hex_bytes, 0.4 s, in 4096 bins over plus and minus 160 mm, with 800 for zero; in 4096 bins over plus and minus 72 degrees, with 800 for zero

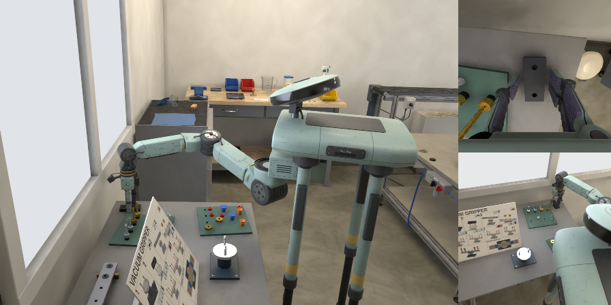R -400 836 1490, 0 100 0, -12 0 99, 55. Base. Camera 860, 1 36 93, 100 -4 0

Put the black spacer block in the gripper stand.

7FC7FE809800800800E07800800800
